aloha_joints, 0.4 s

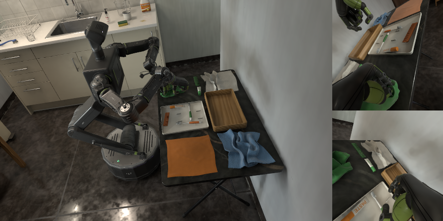R joints 87 54 -74 109 74 -71 31, 512 -185 139, 0 0 -100, 91 42 0, 17, tips 16 24 106, 17 70 107, 7 43 74, -10 40 66, -21 39 60. L joints 82 27 -92 125 49 -71 63, 382 -23 30, 0 1 -100, -77 64 0, 0, tips 16 -44 122, 22 -57 127, 4 -48 124, -13 -53 123, -29 -54 110. Torso joints 258. Base. Camera 547 -1335 1029, -10 74 -66, 99 0 -15
[1.439, 0.479, -1.603, 2.176, 0.854, -1.239, 1.101, 0.00, 0.016, -0.044, 0.122, 0.022, -0.057, 0.127, 0.004, -0.048, 0.124, -0.013, -0.053, 0.123, -0.029, -0.054, 0.110, 1.518, 0.939, -1.290, 1.901, 1.289, -1.247, 0.545, 0.18, 0.016, 0.024, 0.106, 0.017, 0.070, 0.107, 0.007, 0.043, 0.074, -0.010, 0.040, 0.066, -0.021, 0.039, 0.060, 0.258, 0.000, 0.000, 0.000]

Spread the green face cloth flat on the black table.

[1.439, 0.480, -1.603, 2.177, 0.854, -1.239, 1.101, 0.36, 0.015, -0.022, 0.124, 0.021, -0.072, 0.126, 0.004, -0.071, 0.125, -0.013, -0.072, 0.121, -0.028, -0.073, 0.109, 1.518, 0.939, -1.290, 1.901, 1.289, -1.247, 0.545, 0.18, 0.016, 0.024, 0.106, 0.017, 0.070, 0.108, 0.007, 0.043, 0.074, -0.010, 0.040, 0.065, -0.021, 0.039, 0.059, 0.258, 0.000, 0.000, 0.000]
